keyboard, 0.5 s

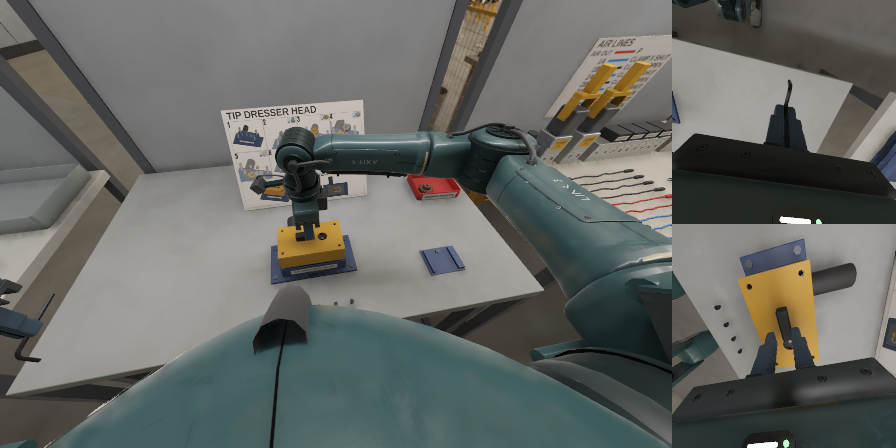R -64 414 328, 0 100 1, -18 -1 98, 22. L -459 350 94, 0 100 0, -98 0 -18, 4. Base. Head -10 50. Camera 1398, 0 77 64, 100 0 0

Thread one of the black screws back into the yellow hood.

R> a8 r3 s72 q43 L> x3
